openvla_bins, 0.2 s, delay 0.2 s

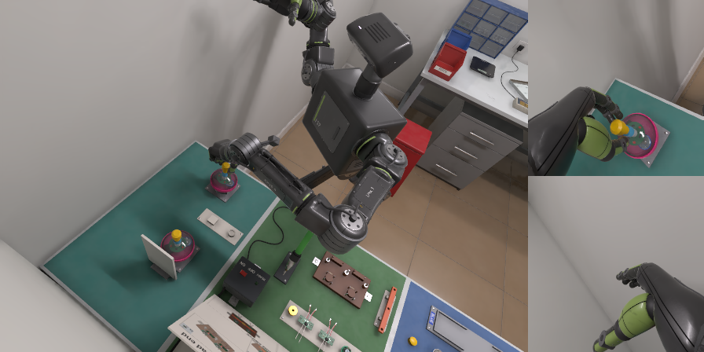R 25 -405 675, -38 66 -65, -72 -65 -24, 96, tips 15 -12 123, 21 106 124, 4 106 125, -13 107 122, -28 104 102. L -119 -31 923, -18 60 78, 50 74 -45, 28, tips 15 -25 124, 23 -69 126, 6 -68 125, -10 -41 61, -22 -41 55. Base. Camera 856, 19 -59 -79

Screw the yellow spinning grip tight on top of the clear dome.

128 128 128 128 128 128 255 128 128 128 128 128 128 128 128 128 128 128 128 128 128 128 128 128 128 139 92 79 77 128 128 128 128 128 128 128 128 128 128 128 129 128 128 129 128 128 128
